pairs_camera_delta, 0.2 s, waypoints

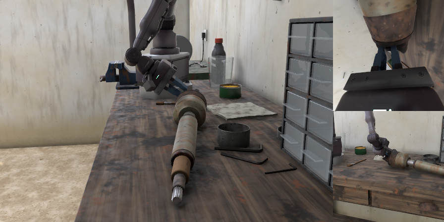R 46 -64 1028, 82 56 13, -57 76 32, 15. Camera 1169, -2 -97 -25

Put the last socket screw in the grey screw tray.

position x=+1 y=-1 z=+0 rotation rx=+0.9 ry=-3.7 rz=+10.0 grip=-13
